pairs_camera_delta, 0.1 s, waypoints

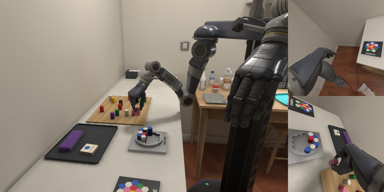R -32 68 1009, 1 94 35, -78 22 -59, 8, tips 15 31 124, 15 64 125, 6 45 63, -10 43 56, -22 42 51. L 215 29 408, 1 94 35, 79 -22 58, 96, tips 15 12 123, 21 -106 124, 4 -106 125, -13 -107 122, -28 -104 102. Base. Camera 522, -1 -94 -34

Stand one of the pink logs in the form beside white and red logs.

R: position x=+9 y=+10 z=-27 rotation rx=+0.1 ry=-8.4 rz=-3.1 grip=-8 thumb thumb_x=+1 thumb_y=+11 thumb_z=-3 index index_x=+1 index_y=-10 index_z=-3 middle middle_x=+0 middle_y=+0 middle_z=+0 ring ring_x=+0 ring_y=-1 ring_z=+0 little little_x=+0 little_y=+0 little_z=+0 | L: position x=+0 y=+0 z=+0 | base forward=+0 left=+0 turn_left=+0.1
